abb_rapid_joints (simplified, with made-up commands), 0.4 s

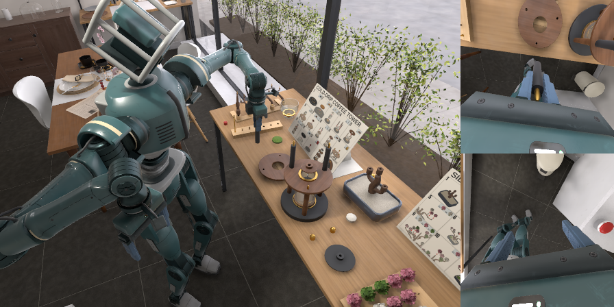R joints 99 95 -73 133 -72 109 48, 268 -369 431, 0 0 -100, -12 -99 0, 97. L joints 57 83 -61 137 -95 91 93, 297 308 299, 0 1 -100, 64 -77 -1, 19. Torso joints 493. Base. Camera 651 -659 1053, -34 67 -66, 91 40 -7
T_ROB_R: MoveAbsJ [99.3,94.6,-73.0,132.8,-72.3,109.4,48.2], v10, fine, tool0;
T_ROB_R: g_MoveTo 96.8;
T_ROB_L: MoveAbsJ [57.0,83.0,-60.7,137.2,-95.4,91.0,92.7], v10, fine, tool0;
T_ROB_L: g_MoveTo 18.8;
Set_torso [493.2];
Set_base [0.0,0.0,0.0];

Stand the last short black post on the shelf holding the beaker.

T_ROB_R: MoveAbsJ [99.3,94.6,-72.9,132.7,-72.2,109.4,48.2], v10, fine, tool0;
T_ROB_L: MoveAbsJ [64.2,59.6,-64.5,124.9,-99.5,99.8,101.1], v300, fine, tool0;
T_ROB_L: g_MoveTo 9.0;
Set_base [0.0,0.1,0.0];
